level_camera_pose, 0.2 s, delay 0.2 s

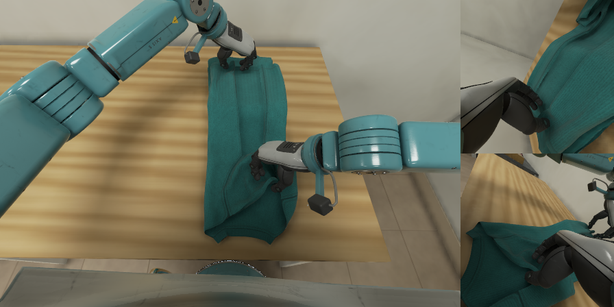R 80 428 183, -7 99 -14, -70 5 71, 29, tips 15 25 124, 21 69 125, 4 69 125. L 11 374 500, -10 92 39, -99 -7 -9, 30, tips 15 -24 124, 21 -69 126, 4 -69 125. Base. Camera 1267, 0 86 51, 100 0 0
R520607296493599486430505571029t500500500i500500500m500500500 L503594375490592539401493491030t500500500i500500500m500500500 B500500500

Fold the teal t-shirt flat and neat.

R521599296493599487429504570029m500501500 L503591375490592538401493491030t500501500
